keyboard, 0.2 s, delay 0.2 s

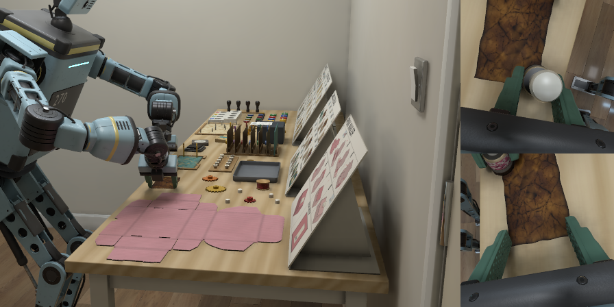R -209 516 1691, 3 77 64, 100 0 -4, 66. L -236 511 1807, -3 88 -47, -100 0 7, 32. Base. Camera 533, 0 24 97, 100 0 0

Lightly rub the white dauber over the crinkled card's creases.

R> d1 r2 L> d1 r27 w1 x6
